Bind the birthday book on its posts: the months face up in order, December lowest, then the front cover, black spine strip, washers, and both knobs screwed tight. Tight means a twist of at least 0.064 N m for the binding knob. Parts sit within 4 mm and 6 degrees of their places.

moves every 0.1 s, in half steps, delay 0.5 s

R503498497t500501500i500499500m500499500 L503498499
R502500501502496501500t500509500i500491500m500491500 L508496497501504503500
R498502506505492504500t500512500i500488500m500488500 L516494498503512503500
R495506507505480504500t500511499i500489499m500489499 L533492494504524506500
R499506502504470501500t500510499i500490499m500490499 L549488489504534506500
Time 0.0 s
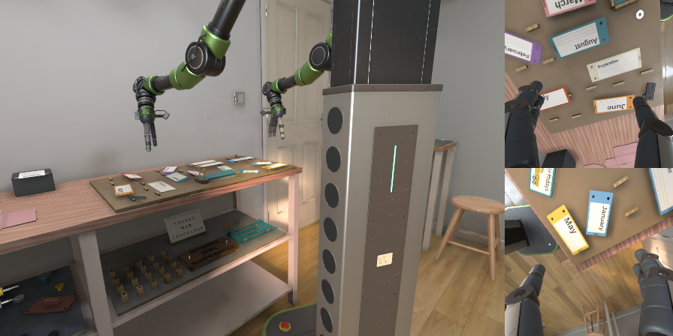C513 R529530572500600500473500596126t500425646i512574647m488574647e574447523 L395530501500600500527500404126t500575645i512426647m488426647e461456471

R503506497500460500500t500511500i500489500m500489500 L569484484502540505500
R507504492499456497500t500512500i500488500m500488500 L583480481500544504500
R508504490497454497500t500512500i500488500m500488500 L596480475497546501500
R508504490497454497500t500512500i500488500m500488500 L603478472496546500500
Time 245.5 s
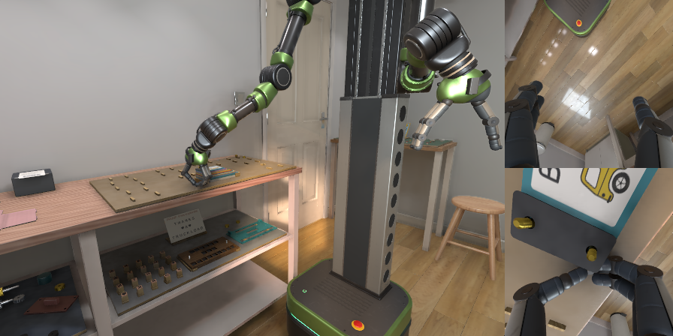C513 R441567485491600503594509466004t500490630i512511631m488511631e523468519 L607518385500600500597500475126t500575645i512426647m488426647e631475465

hold
hold
R502480501
R501458503500498500500
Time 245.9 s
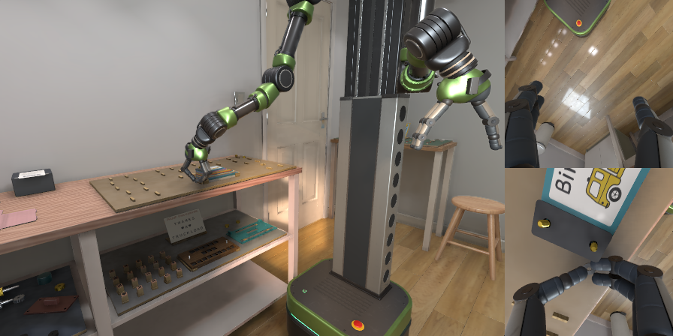C513 R441564485491600503594509466004t500490630i512511631m488511631e525469521 L608518385500600500597500475126t500575645i512426647m488426647e631475465

R502438505500494500500
R502430512500486500500
R502442527501476498500
R500460543501468498500
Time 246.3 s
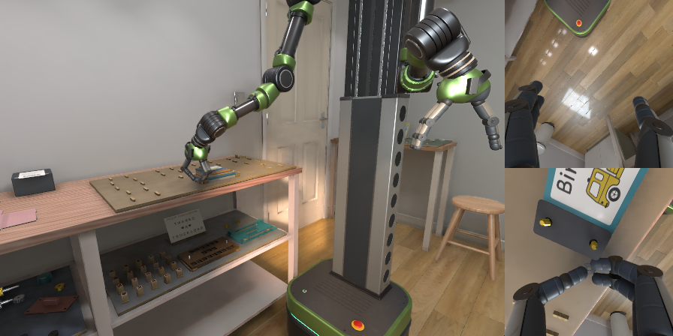C513 R441564485491600503594509466004t500490630i512511631m488511631e525469521 L608518385500600500597500475126t500575645i512426647m488426647e631475465

R501478556500462500500
R502490561500462500500
R502496561500462500500
R500500556500466500500
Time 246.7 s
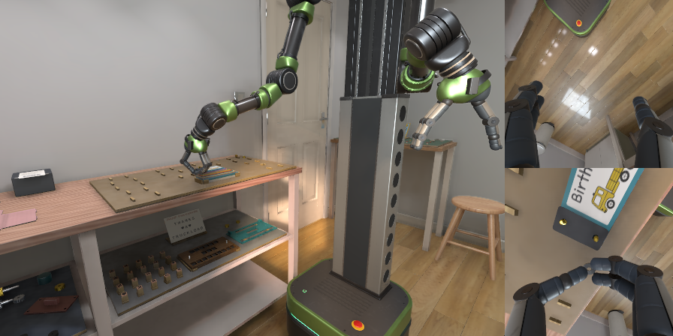C513 R441554486491600503595509471004t500490630i512511631m488511631e532472526 L608518385500600500597500475126t500575645i512426647m488426647e631475465

R500504543499472502500
R501508530499480502500
R502510518
R501508509
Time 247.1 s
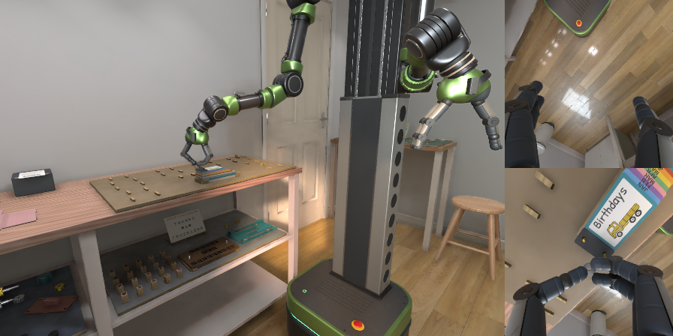C513 R442550494491600501599509490004t500490630i512511631m488511631e537473532 L608518385500600500597500475126t500575645i512426647m488426647e631475465

R501506503
hold
hold
hold
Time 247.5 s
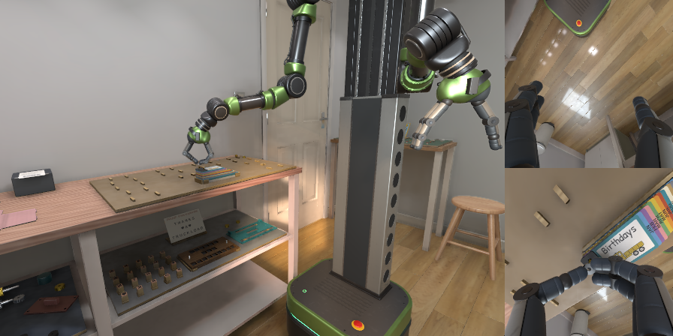C513 R442551502491600499599509508004t500490630i512511631m488511631e541474536 L608518385500600500597500475126t500575645i512426647m488426647e631475465

hold
hold
hold
hold
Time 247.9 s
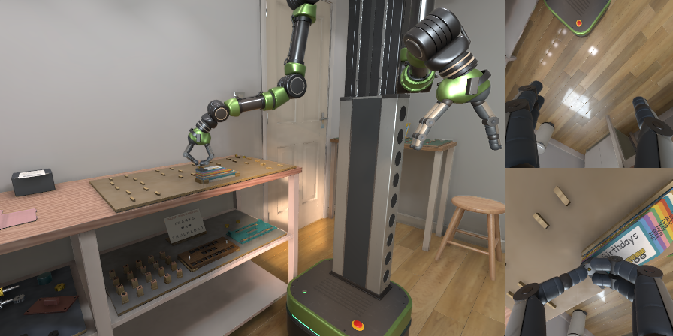C513 R442552503491600499599509509004t500490630i512511631m488511631e541474536 L608518385500600500597500475126t500575645i512426647m488426647e631475465

hold
R503500499
R501500496
R501502496
R501502498
R503504499
R502506501
R502506501
R502506501
R502506501
